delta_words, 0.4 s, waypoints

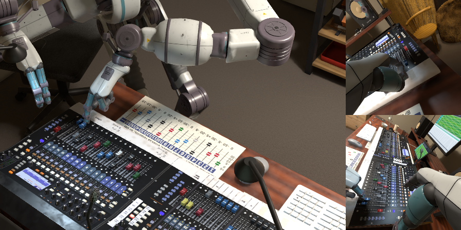R -424 1103 1252, 0 100 0, 49 0 -87, 119, tips 21 -14 152, 30 130 154, 6 130 155. L -241 1285 1340, 1 100 0, 59 0 80, 0, tips 44 -96 117, 40 -136 149, 7 -50 80. Camera 1378, -2 70 71, 100 2 0

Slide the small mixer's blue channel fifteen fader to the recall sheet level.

R right 0t500500500i500500500 L left 5 up 10 near 2 tipaway 0t500500500i500500500m500500500
